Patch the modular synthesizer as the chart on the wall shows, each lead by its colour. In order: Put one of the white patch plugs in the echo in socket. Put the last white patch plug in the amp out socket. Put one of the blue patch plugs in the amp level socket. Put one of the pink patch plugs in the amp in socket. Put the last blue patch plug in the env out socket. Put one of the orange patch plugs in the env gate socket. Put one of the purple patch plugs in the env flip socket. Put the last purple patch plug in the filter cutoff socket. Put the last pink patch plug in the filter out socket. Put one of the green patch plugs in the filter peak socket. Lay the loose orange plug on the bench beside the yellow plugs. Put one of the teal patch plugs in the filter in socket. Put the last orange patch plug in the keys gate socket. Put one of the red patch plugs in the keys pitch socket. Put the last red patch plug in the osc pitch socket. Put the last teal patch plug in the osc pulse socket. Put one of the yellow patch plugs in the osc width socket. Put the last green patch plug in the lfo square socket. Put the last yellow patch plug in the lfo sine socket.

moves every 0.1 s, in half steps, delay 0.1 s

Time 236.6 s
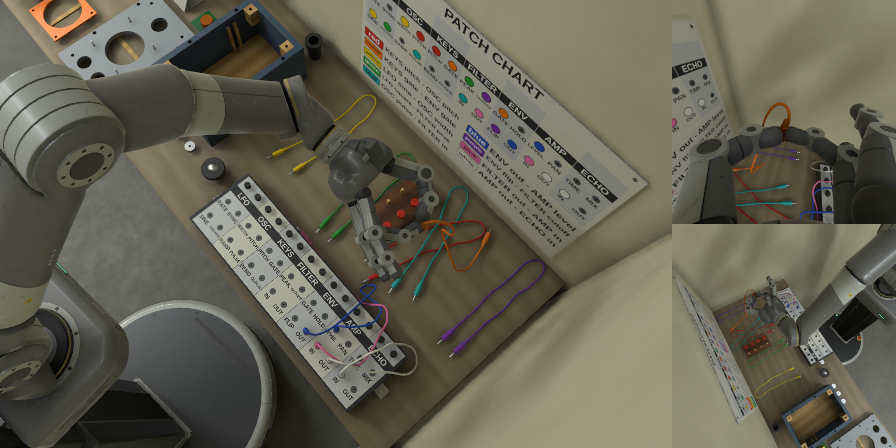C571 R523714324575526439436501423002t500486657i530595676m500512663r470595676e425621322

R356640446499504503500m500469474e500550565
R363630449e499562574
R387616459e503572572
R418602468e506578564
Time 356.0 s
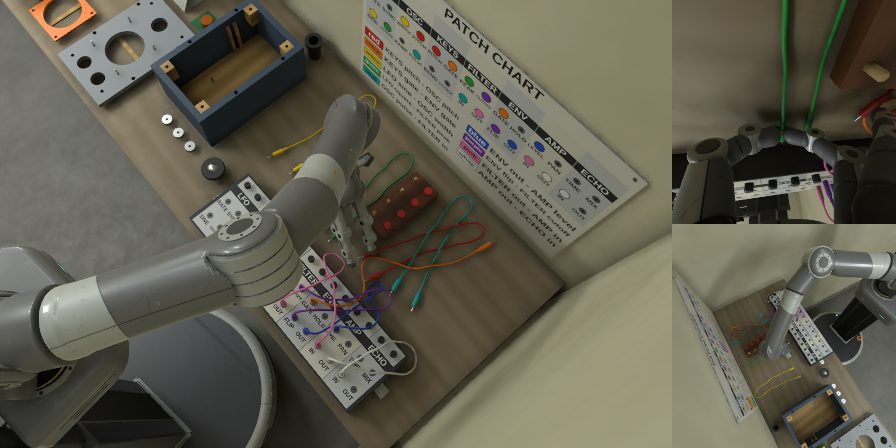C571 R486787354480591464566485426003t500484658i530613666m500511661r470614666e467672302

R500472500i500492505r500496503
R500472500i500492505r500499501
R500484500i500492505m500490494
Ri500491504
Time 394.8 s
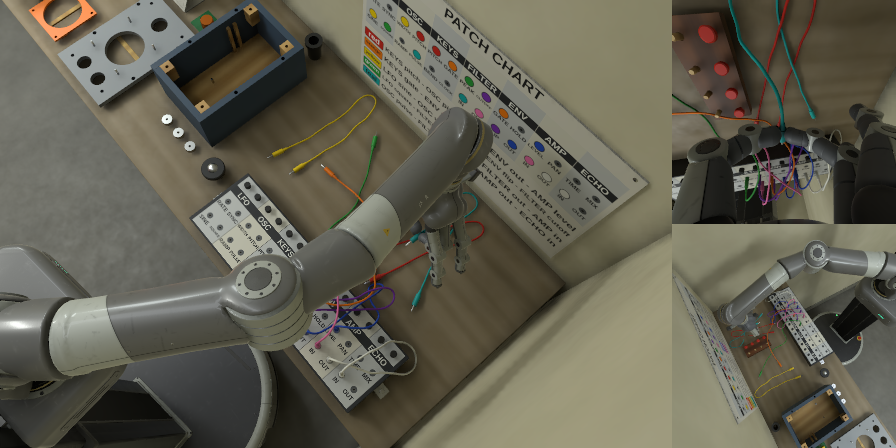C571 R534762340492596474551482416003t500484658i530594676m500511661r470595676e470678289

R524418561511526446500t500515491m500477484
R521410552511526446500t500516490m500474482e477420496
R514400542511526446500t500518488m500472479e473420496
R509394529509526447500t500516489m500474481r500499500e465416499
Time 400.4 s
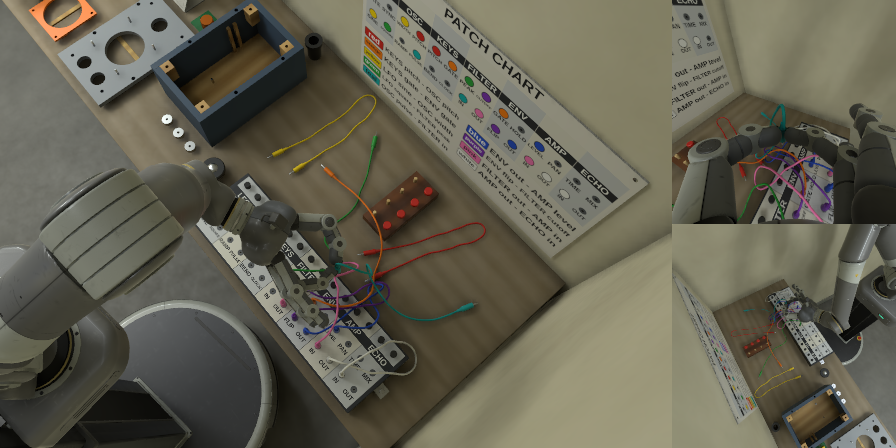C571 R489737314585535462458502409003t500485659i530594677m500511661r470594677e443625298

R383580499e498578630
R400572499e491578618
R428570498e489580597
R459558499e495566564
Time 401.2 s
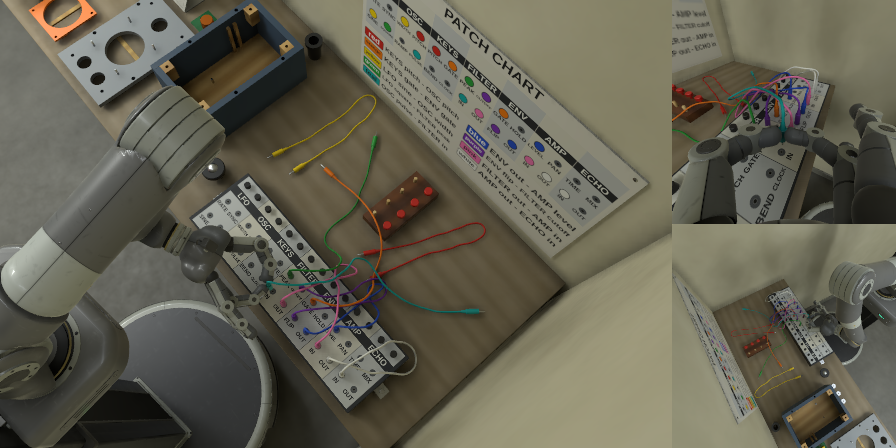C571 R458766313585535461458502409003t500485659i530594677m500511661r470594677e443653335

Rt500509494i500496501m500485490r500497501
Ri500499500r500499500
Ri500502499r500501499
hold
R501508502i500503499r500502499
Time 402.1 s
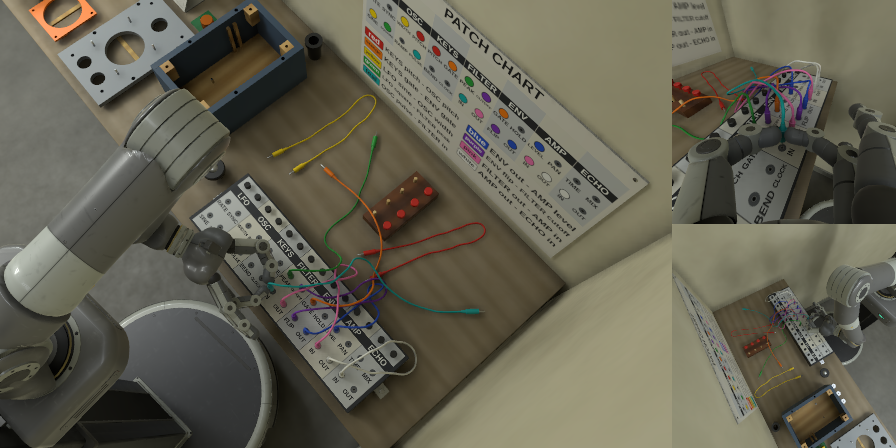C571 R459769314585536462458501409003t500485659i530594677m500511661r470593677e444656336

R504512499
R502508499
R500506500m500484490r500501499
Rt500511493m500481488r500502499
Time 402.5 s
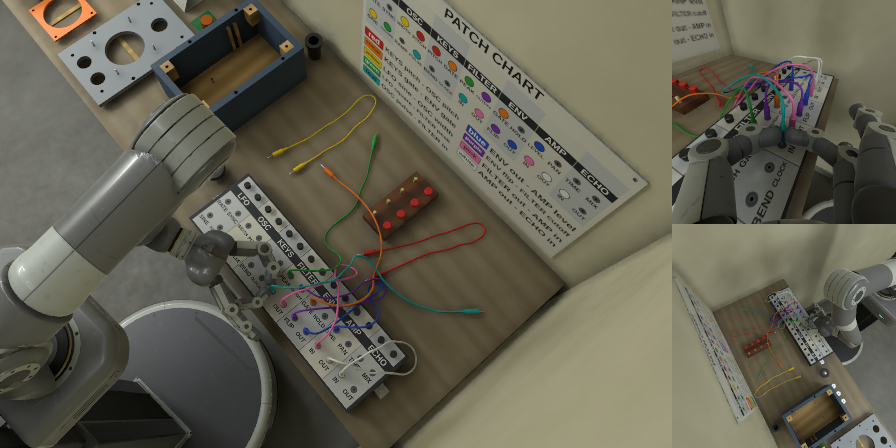C571 R459772314585536461458501409003t500485659i530594677m500511661r470593677e445659337

R501506502t500513492m500479486
Rt500515490m500476483
R501506502t500517489m500474481
R499506503t500518487m500471478
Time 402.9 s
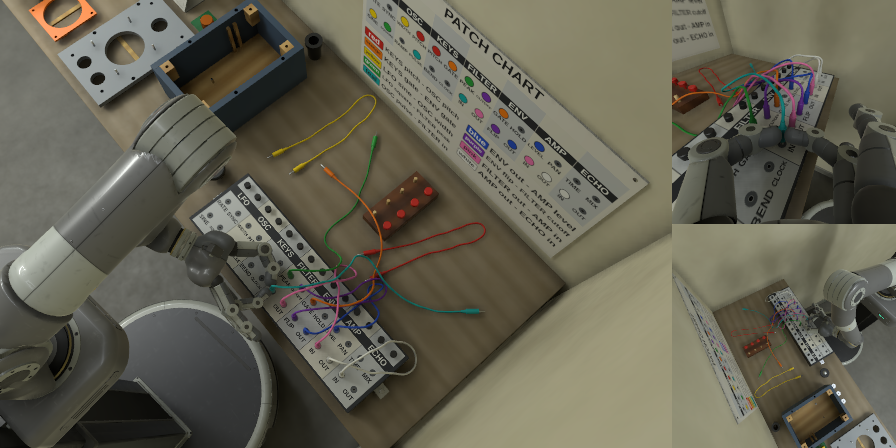C571 R459773313585536461458501409003t500485658i530594677m500511661r470595676e445660337

R499508503
R501506502t500518487
R501506502500500500500
hold
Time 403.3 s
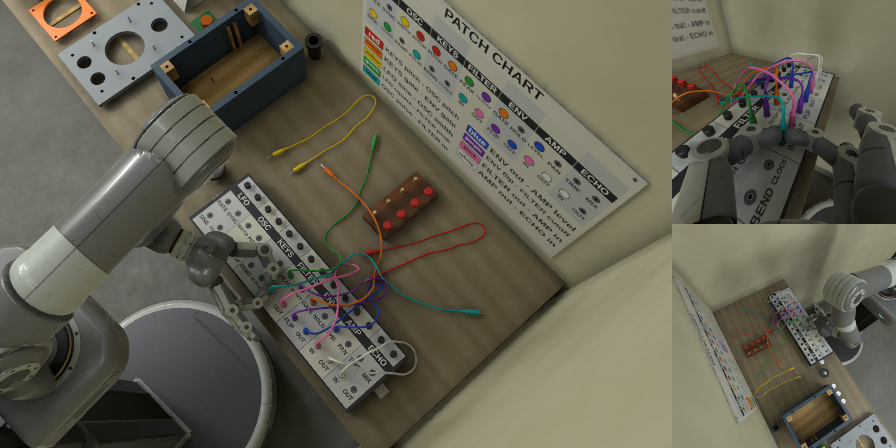C571 R459774314585536461458501409002t500485658i530594677m500511661r470595676e445661338

hold
hold
hold
R501504502
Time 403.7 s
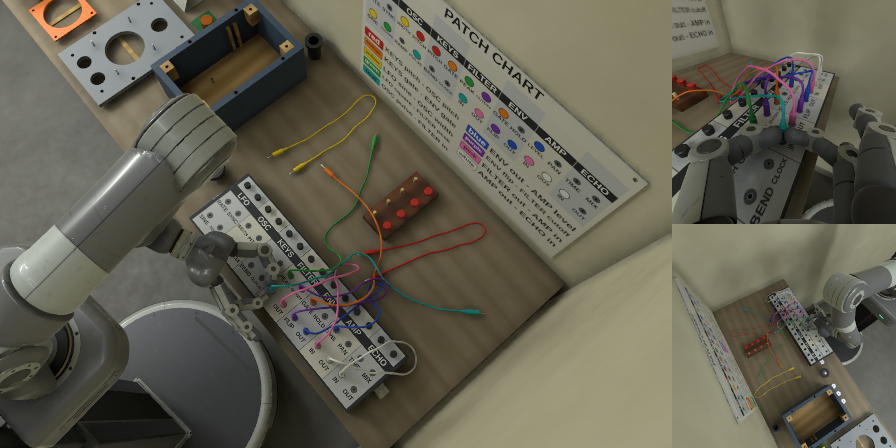C571 R459774314585536461458501409002t500485658i530594677m500511661r470595676e445661338

hold
hold
R503506501
hold
R501508502
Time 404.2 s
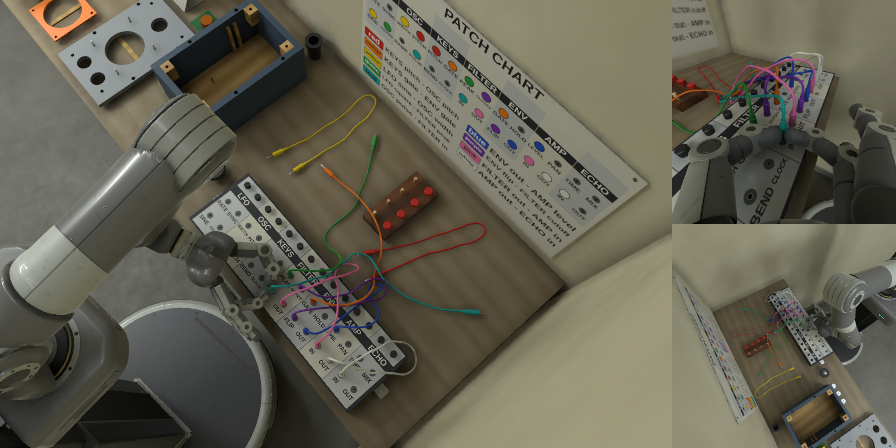C571 R459774314585536461458501409003t500485658i530594677m500511661r470595676e445662338

hold
R503510501
hold
hold
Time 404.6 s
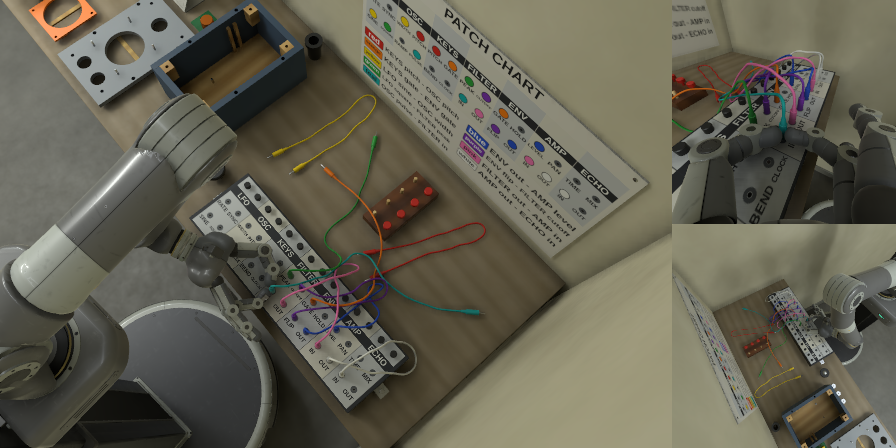C571 R459775314585536461458501409003t500485658i530594677m500511661r470595676e445662339

R500500500
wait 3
Rt500516489m500474482
Rt500507496m500488494
Rt500499500m500500501
Rt500498500m500502500
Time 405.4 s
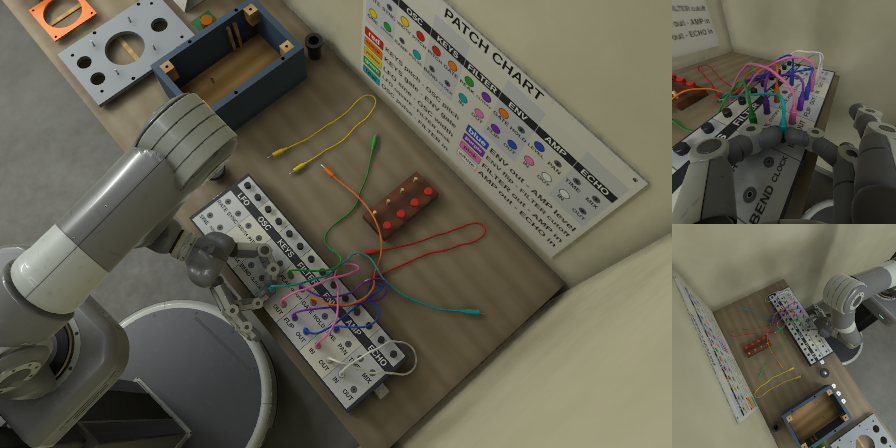C571 R458775314585536461458501409003t500485659i530594677m500511661r470595676e445662339

Rt500497500m500504500
Rt500495500m500505500
R502500499t500497500i500513493m500505500r500512494
Ri500519489m500503499r500517491
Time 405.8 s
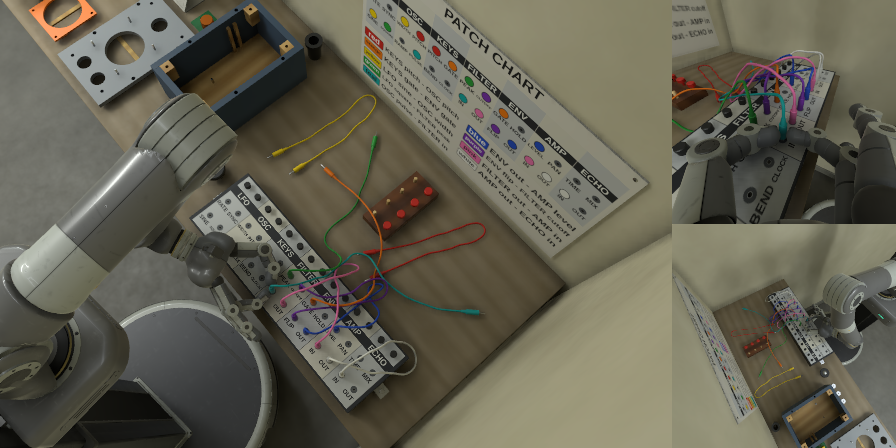C571 R459775314585536461458501409009t500482659i530594677m500514661r470595676e445662339

Rt500500499i500520488r500517490
Ri500518488r500516489
Rr500513490
R502498499499500498500i500507494r500509493
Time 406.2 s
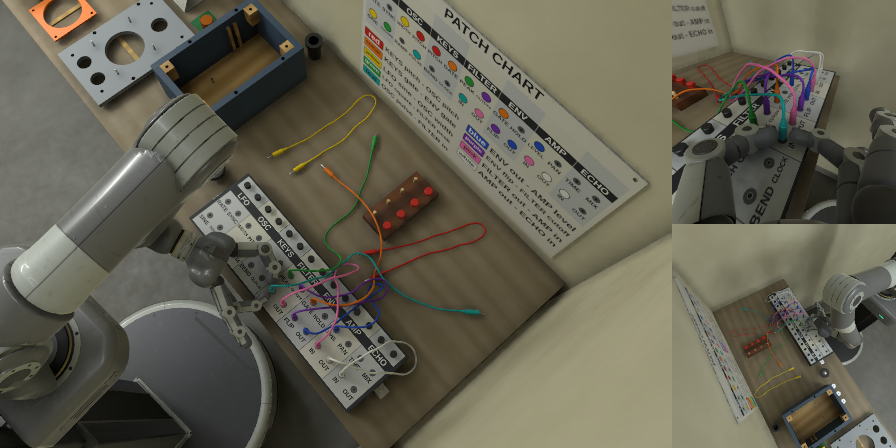C571 R459775314585536461458501409013t500481658i530617664m500517660r470615665e445662338

R504492499499500496500i500503497r500505496
R506488498498500494500i500503498
R507484497498500494500i500505496r500501499
R507484497498500494500i500503497
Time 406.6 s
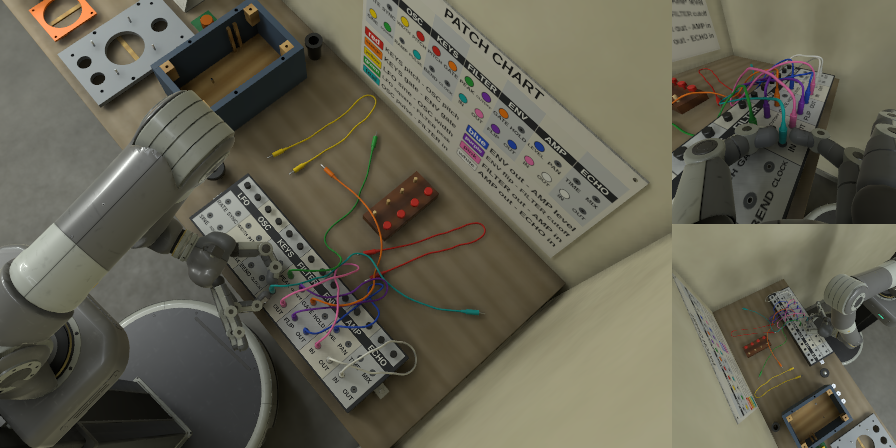C571 R460774313586534461458501409013t500481658i530622660m500517660r470624657e444662340

R506486498
R504494499499500496500
R501498497e503502501
hold
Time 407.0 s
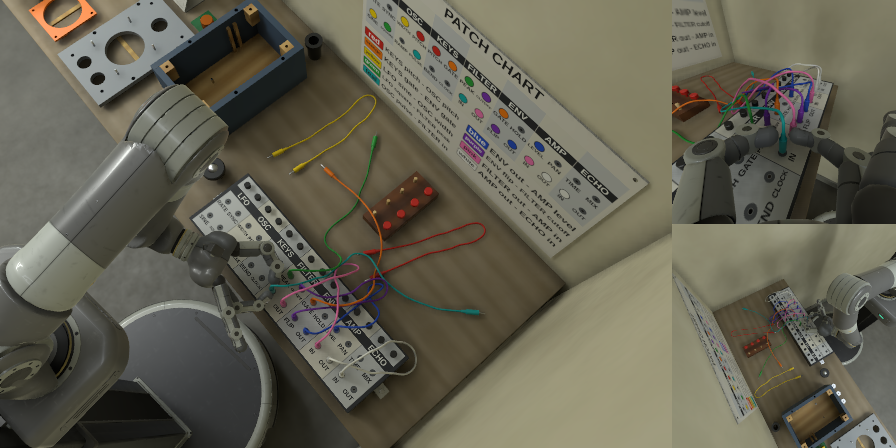C571 R461771313587531461458502409013t500481658i530625657m500517660r470624657e442660341

hold
hold
hold
hold
R498502501
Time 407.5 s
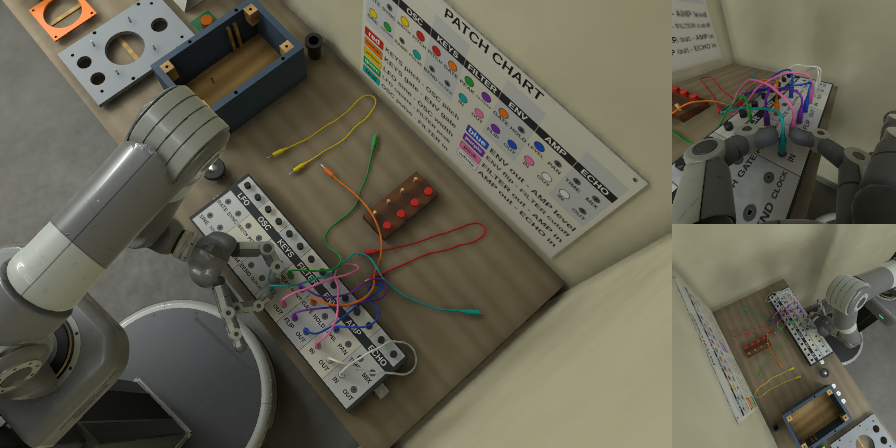C571 R461771313587530461458502409013t500481658i530625657m500517660r470624657e443660340

hold
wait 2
Rt500502500m500497500
Rt500505500m500495500
Rm500495500
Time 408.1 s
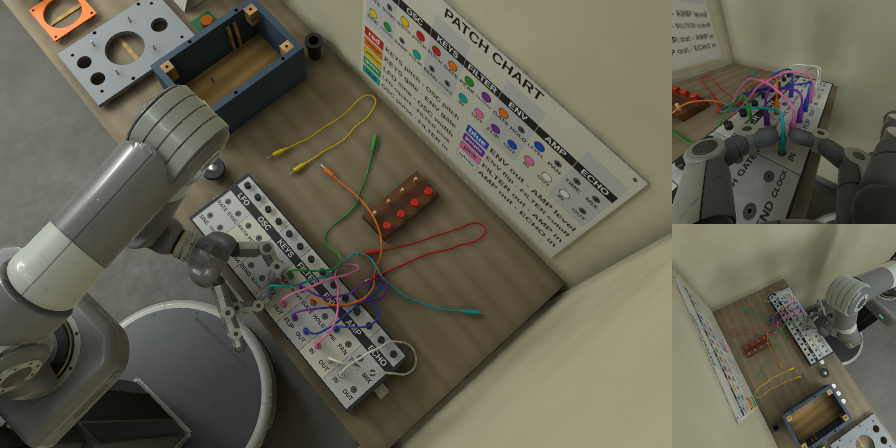C571 R461771313587530461458502409013t500481658i530625657m500517660r470624657e442661341

Rt500504500m500495500
Rt500499500m500498500
Rt500503497i500498502m500492495r500498502
Rt500509494i500493506m500484489r500493506
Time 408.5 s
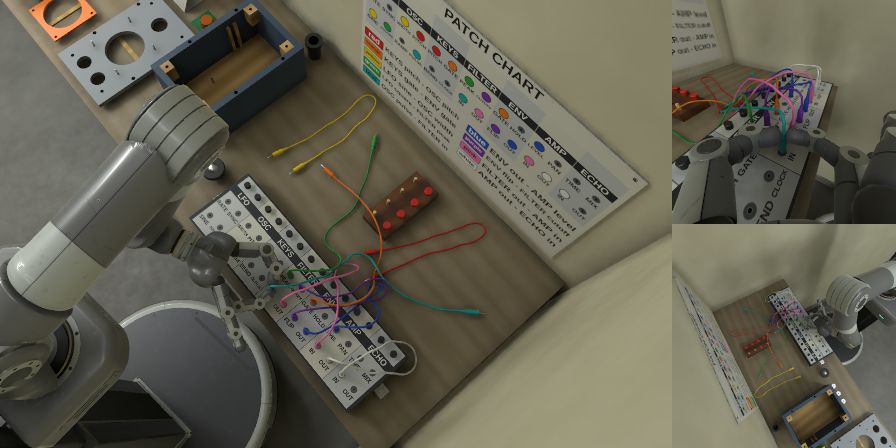C571 R461771313587530461458502409004t500485658i530625657m500512661r470624657e442661341

Rt500516490i500493506m500475483r500493506
Ri500492506r500492506
R500502500t500513493i500492506m500480487r500492506
R500506500t500509495i500492506m500484491r500492506
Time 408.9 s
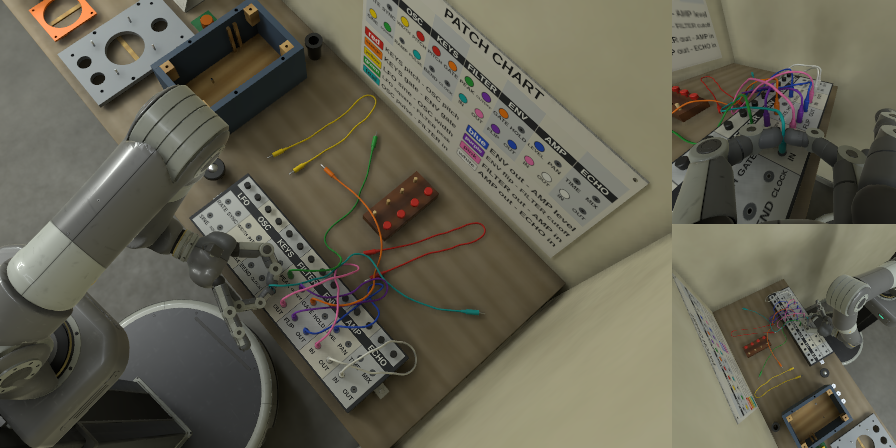C571 R461771313587530461458502409000t500486656i530617663m500509659r470617663e443661341

R500510500t500508496i500492505m500487493r500492505
R500514500t500510495i500492505m500484491r500492505
R502516499t500512494i500492505m500481488r500492505
R502518499t500513493i500492505m500478486r500492505
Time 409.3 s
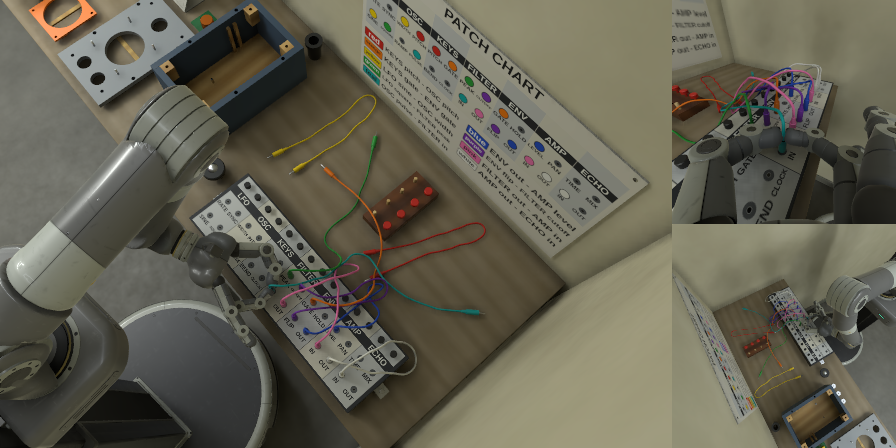C571 R460772313587530461458502409000t500486656i530607670m500510659r470607670e442662341

R502516499t500515491i500493504m500476484
R500516500t500516490m500474482r500497501
hold
R500516500i500498501r500499500
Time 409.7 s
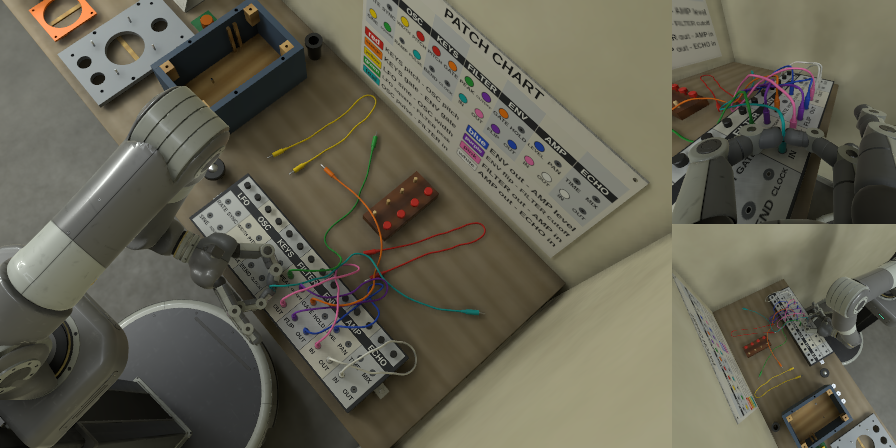C571 R461773313587530461458502409000t500487656i530599675m500510659r470599675e443663341

R500510500r500497501
R500502500r500496502e502504499
R500502500
R500502500
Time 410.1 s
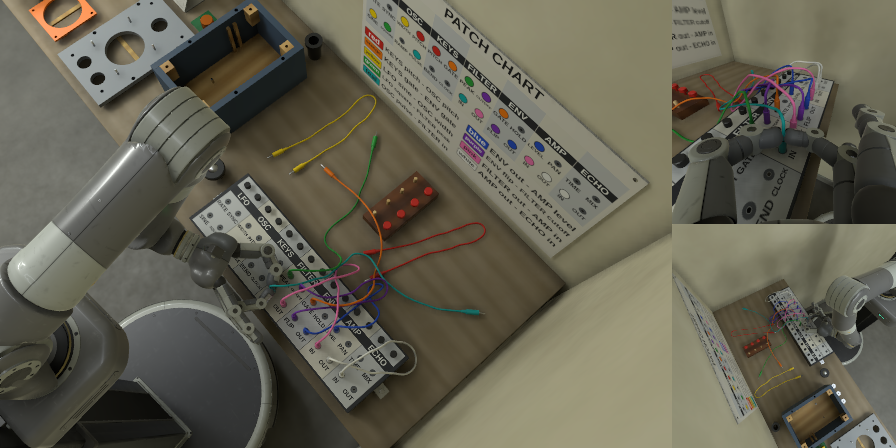C571 R461773313587531461458502409000t500487656i530598676m500510658r470597675e443662340

hold
hold
R500500500500500500500
hold
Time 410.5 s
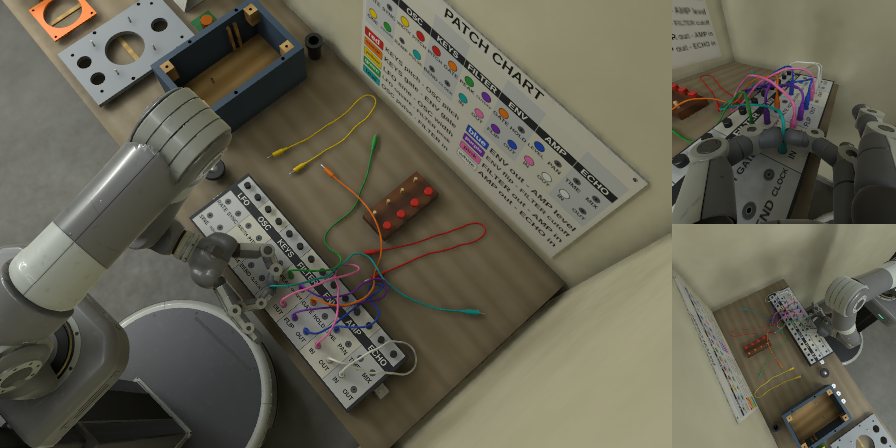C571 R461772313587530461458502409000t500487656i530598676m500510659r470595676e443662341

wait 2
Rt500516491
Rt500510494i500508495m500483489r500509495
Rt500500499i500516491m500498497r500520488
Rt500493501i500524484m500508501r500520488
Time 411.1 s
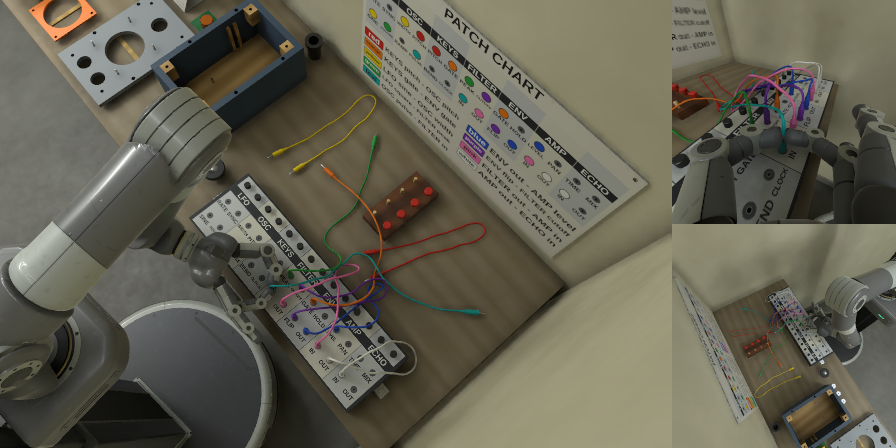C571 R461772313587530461458502409000t500487656i530598675m500510659r470595676e443662341

Rt500492502i500519486m500509502r500516489
Rt500493502m500509502r500513490
Rt500496501m500504501
Rt500499500i500502498m500501500
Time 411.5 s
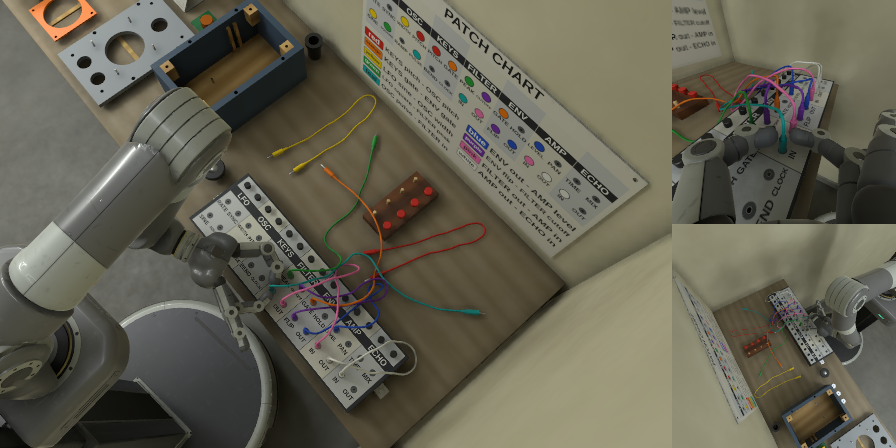C571 R461772313587530461458502409015t500480658i530623659m500518660r470620661e443662341

R496498501m500499500
R483492507t500501500
R469480514i500502498
R463458521i500503497e470460510
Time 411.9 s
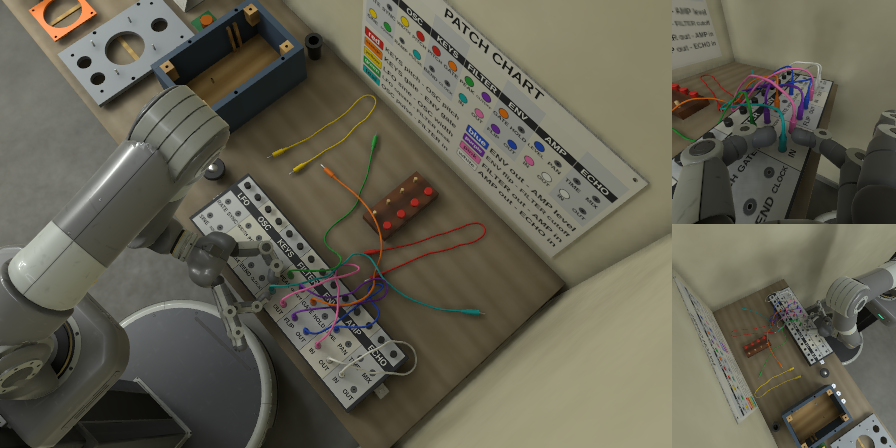C571 R459772313587530461458502409017t500479658i530623659m500519660r470624657e442661342

R470438527e470436495
R490426540508500499500e476414471
R509426555521500498500e484408448
R519448559539502500500e497418434
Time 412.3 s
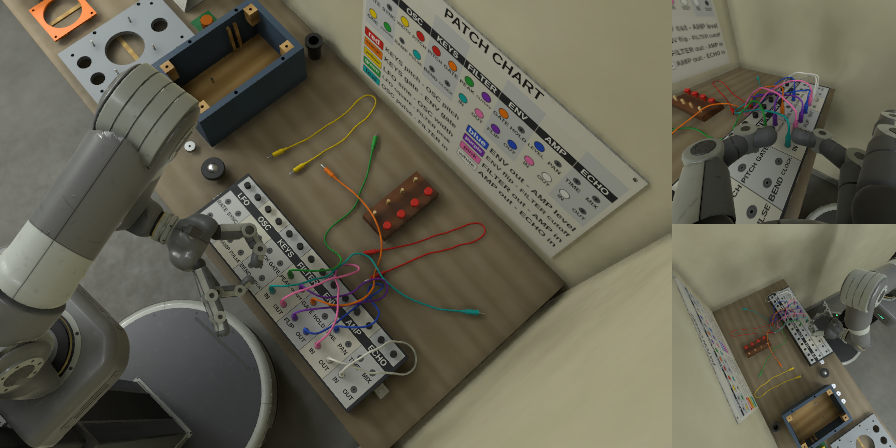C571 R453759320587532462459504409016t500479658i530622659m500519660r470624657e435648340

R522468560553502503500e507432426
R523478562557500507500e515440414
R524482566557498514500e519448402
R525484568557498518500e519454391
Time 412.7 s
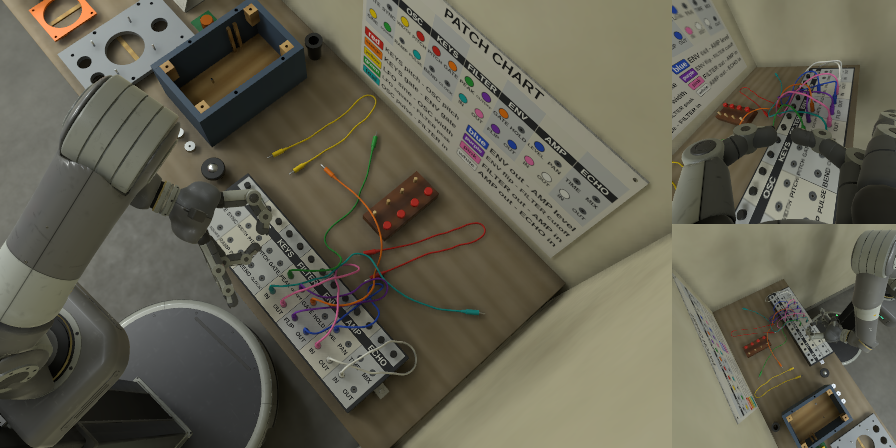C571 R458751334585546474457534417016t500479658i530622659m500519660r470624657e436632324

R527484569556498523500e514458389
R528484571552496527500e506460390
R527484569547494526500e507472394
R526484571542490530500e515490393
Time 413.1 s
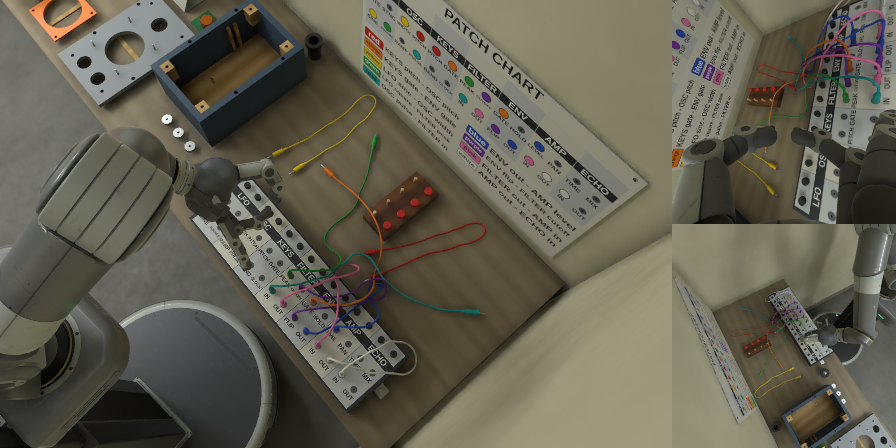C571 R463747350576565498449558436016t500479658i530622659m500519660r470624657e438622301

R529484572539488534500e523504392
R534490575536486537500e536526395
R542502582532484543500e553556401
R549516573527482547500e562576417
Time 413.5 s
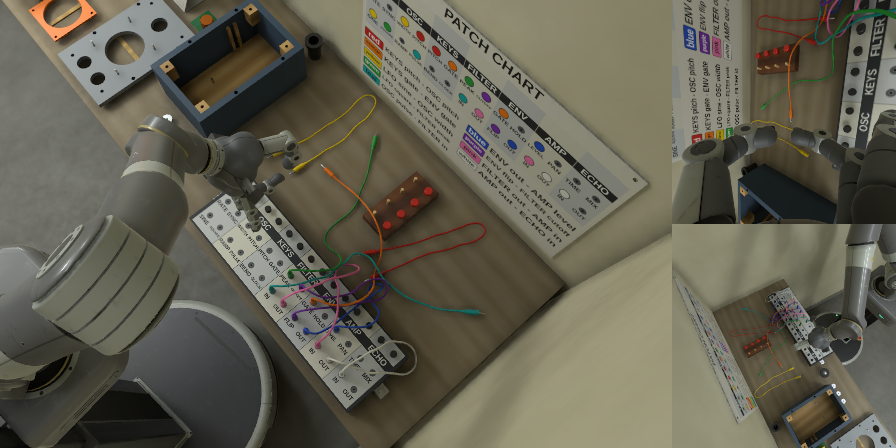C571 R469744367558578523438560450016t500479658i530622659m500519660r470624657e443623280

R547534548518484545500e560582435
R541546527513486542500e558590451
R535554516507486540500e559604459
R535558507501484540500e558618466
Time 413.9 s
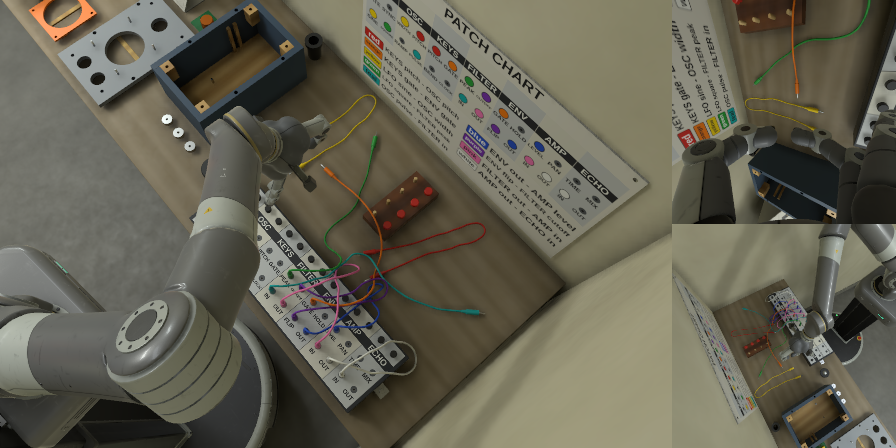C571 R477750378530588537427546450016t500479658i530622659m500519660r470624657e456640267

R534560504499484541500e553628481
R534562504494482539500e546630501
R532566504489480537500
R530568505484478535500
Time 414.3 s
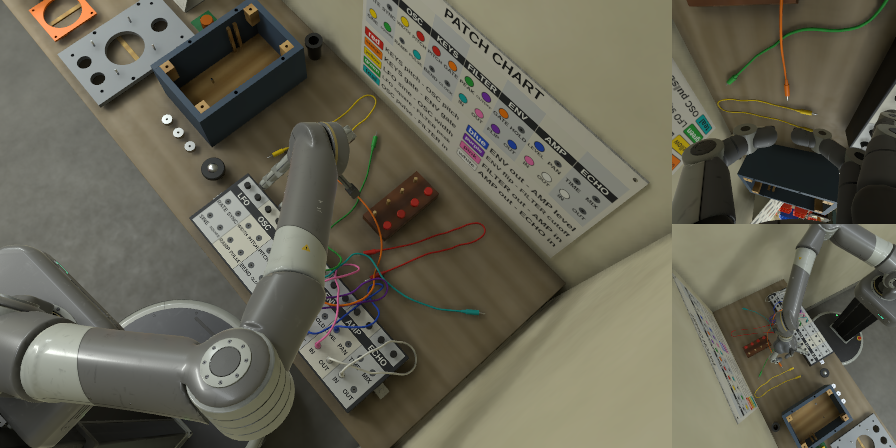C571 R484762380497592539422522442016t500479658i530622659m500519660r470624657e467667264

R528562506481480529500
R522548506483484522500
R512524502491492510500
hold
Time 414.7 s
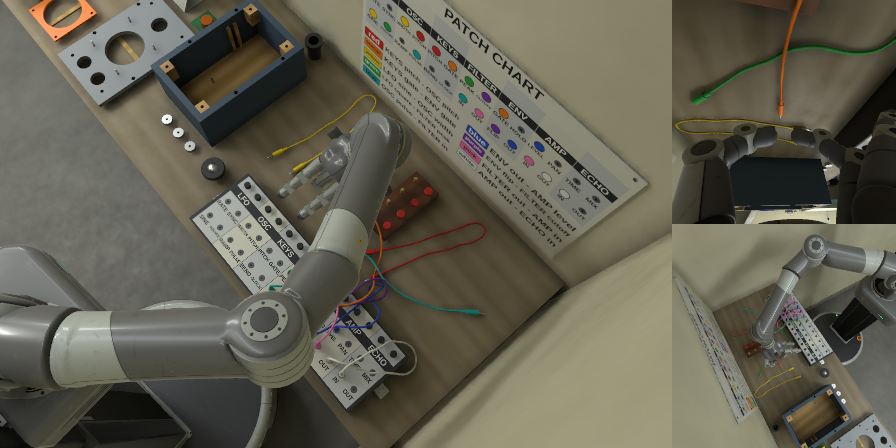C571 R490777381467591523431493428016t500479658i530622659m500519660r470624657e472685280

R499498498499500498500
hold
hold
R497516503499504498500
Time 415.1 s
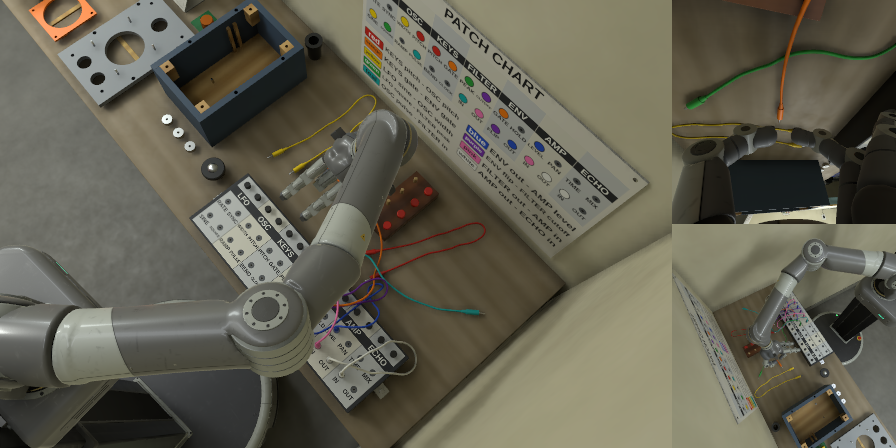C571 R490778381466591522432492427016t500479658i530622659m500519660r470624657e472686281

R491532506499506498500
R488542509499506498500
R490542508499506498500
R493536505
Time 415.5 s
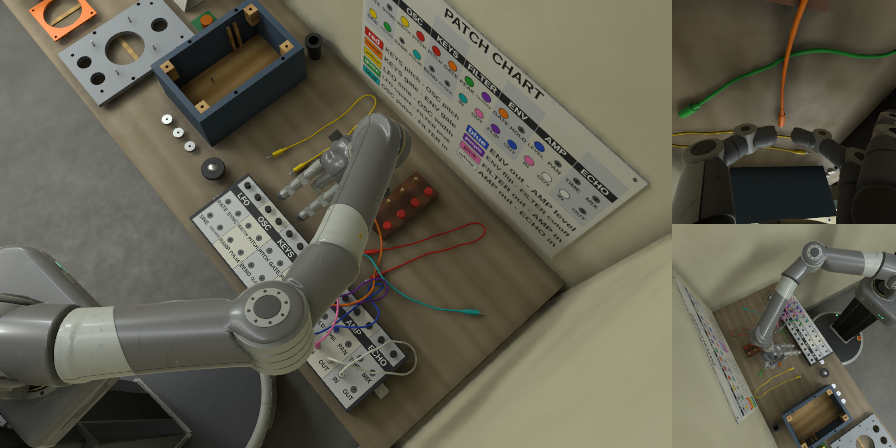C571 R489784382467592522430492429016t500479658i530622659m500519660r470624657e472688282

R499524503e501524497
R501516502e501518497
R500512500e501506502
R498506501
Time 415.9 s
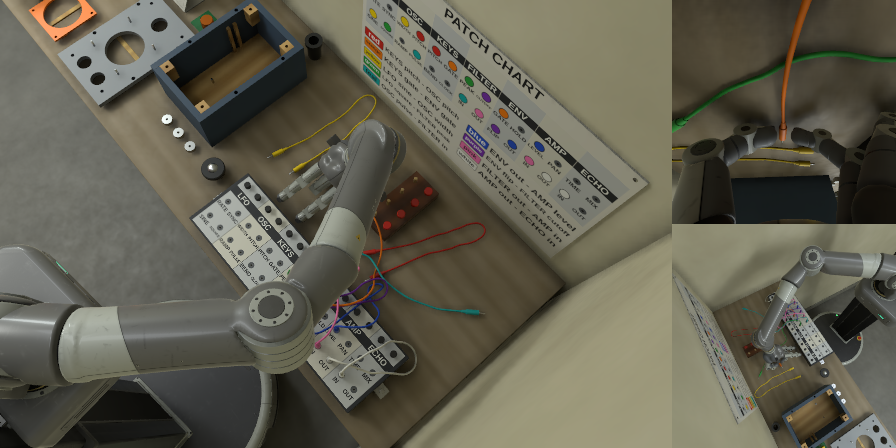C571 R488790383468592523428492431016t500479658i530622659m500519660r470624657e472692283

hold
hold
Rt500504501i500502498m500495500
hold
Rm500494500
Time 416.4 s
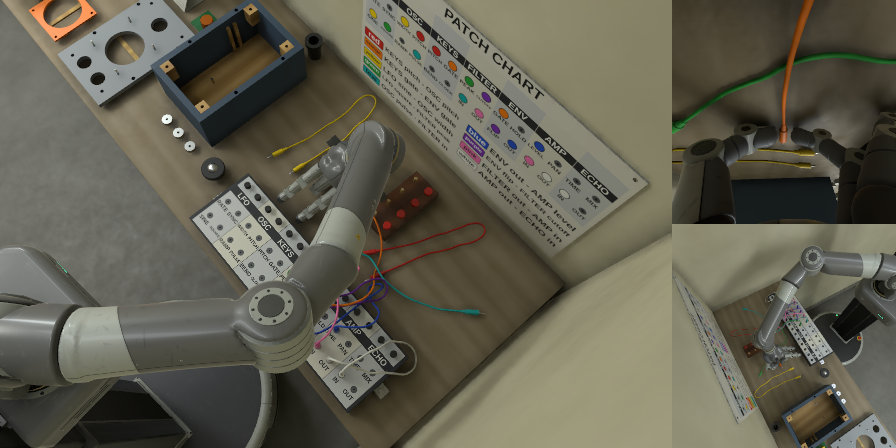C571 R488791383468592523428492431015t500480657i530622659m500519660r470624657e472692283

Rt500503501i500503497m500494500
Rt500503501m500494500
Rt500500501m500499499
Rt500501498i500502498m500495496r500498502
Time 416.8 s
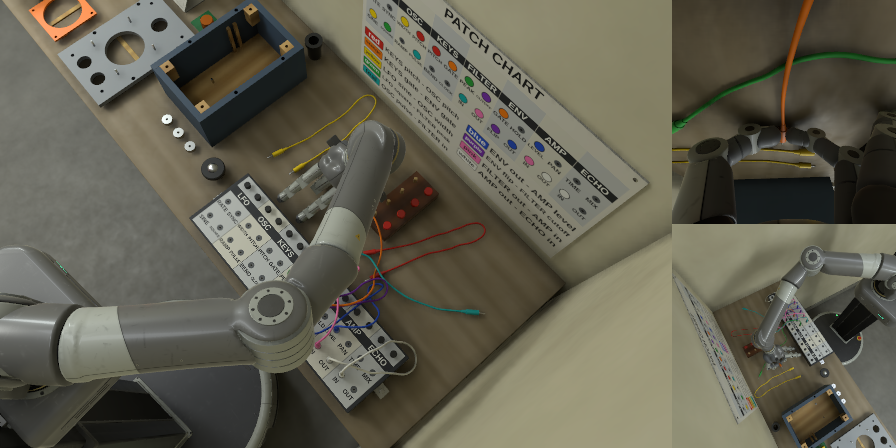C571 R488790383468592523428493431004t500484658i530621660m500511661r470624657e472692283

Ri500501499r500496504
R497502499t500503498i500500499m500494497
R499498498i500499500
R500492500t500504499i500499501m500493498r500498502
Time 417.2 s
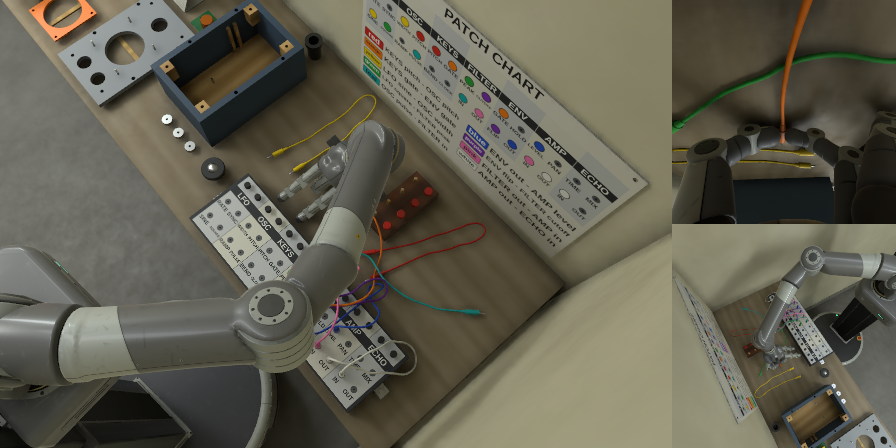C571 R488791383468592522428492431004t500484657i530620661m500511660r470621660e472692283

R501486502t500505498m500493497r500497502
R498480501i500500499m500492496r500497503
R499474498t500506497i500498501m500491495r500496503
R500472500i500494504r500496503
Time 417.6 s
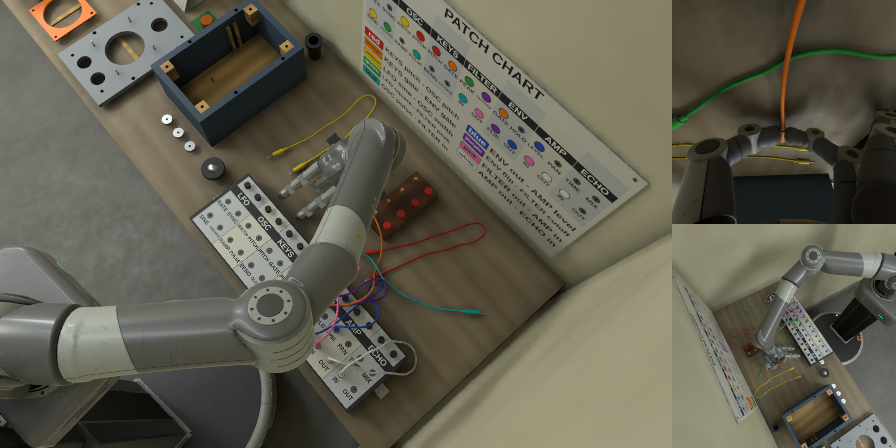C571 R488788383468592522428492431004t500484658i530617663m500511661r470616664e472690283

R500472500i500492505r500494504
R500480500i500492505r500493505
R500490500i500492505r500494504
Ri500492505r500494503
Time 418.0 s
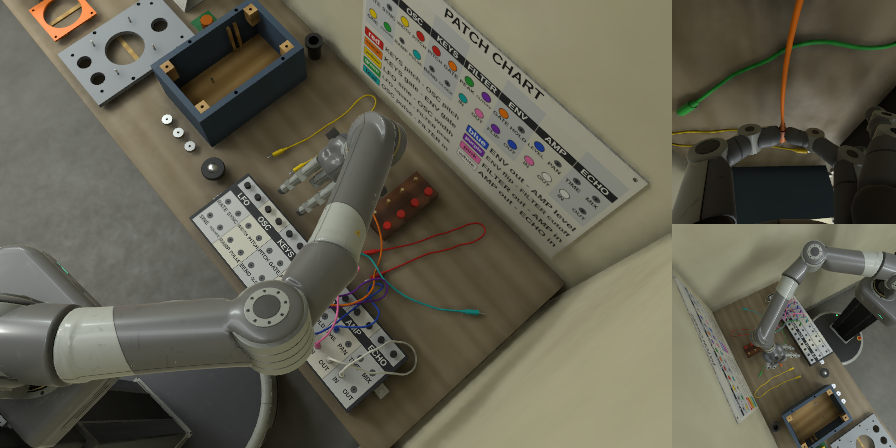C571 R488782383468592523428492431003t500484658i530609668m500511661r470610668e472687282

Ri500492505r500497502
Ri500492504r500496502
R498480494499500498500t500508496m500487493r500496502
R494448490496498495500t500509495i500496502m500486492r500497501
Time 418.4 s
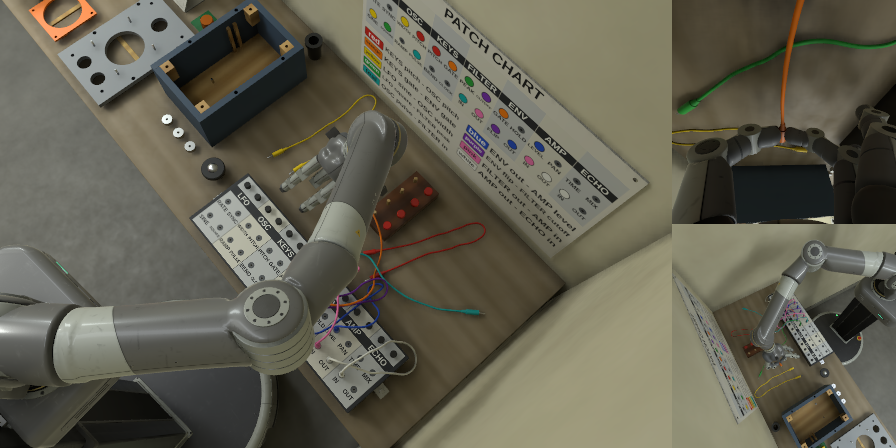C571 R488782383468592523428492431003t500484658i530600674m500511661r470605672e472686282

R488426487486494486500t500510494i500497501m500484490r500497502e490426502
R483426490472488472500t500511493i500498501m500483489r500496502e481400538
R478430489463486461500t500512493i500501500m500482489r500497501e468382565
R474430484459488456500i500503499m500481488r500500499e455380570
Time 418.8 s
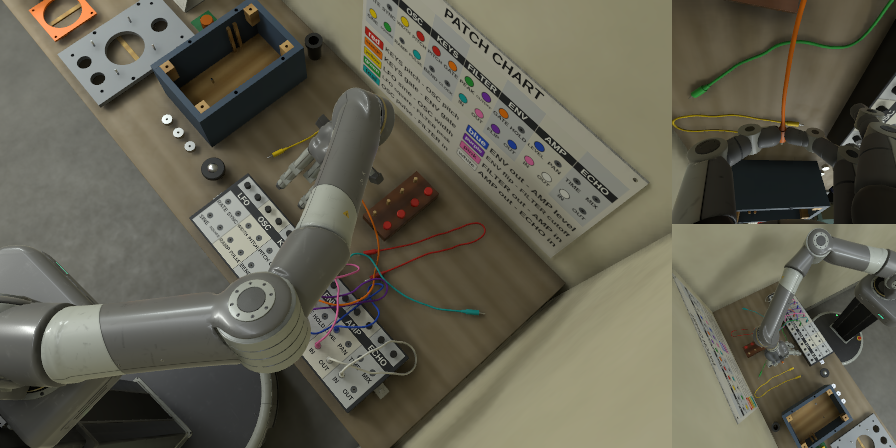C571 R487770380475596515430493429003t500484658i530595676m500511661r470601674e469671284

R470430473461490455500t500513493i500504498m500480488
R464428463462492453500t500513492i500504498m500480487r500503498
R455430451462492453500i500504498m500479486r500503499
R446432440462494453500t500514491i500503498m500478485e418402552
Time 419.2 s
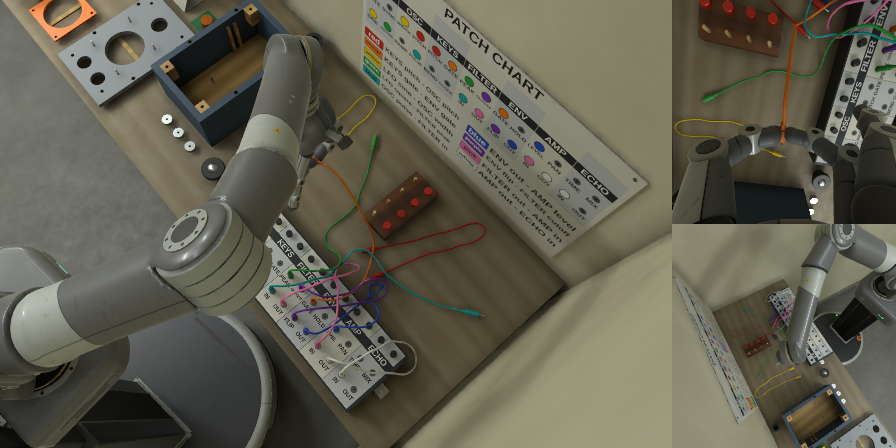C571 R480753374513598482434495425003t500485658i530599674m500511661r470600674e457645297

R442448420464498452500e420418547
R442472398464502454500m500477484r500499500e424436547
R446504386464504458500t500515490i500499500m500476483e442470555
R453540383463508465500e472510571
